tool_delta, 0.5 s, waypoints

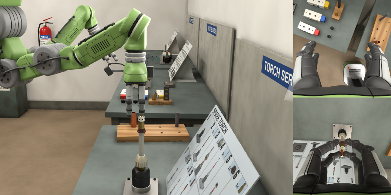R -31 307 982, 0 100 0, -5 0 100, 13, tips 18 -14 147, 18 15 147, -18 10 145, -18 -10 145. L -189 268 1747, 44 89 14, 30 0 -95, 126, tips 18 74 147, 18 -74 147, -18 -74 147, -18 74 147. Base. Camera 1363, 0 26 97, 100 -1 0

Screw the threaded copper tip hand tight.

R488516500500500635499t500500500i500500500m500484492r500516492 L500500500500500500500i500500500r500500500 B500500500
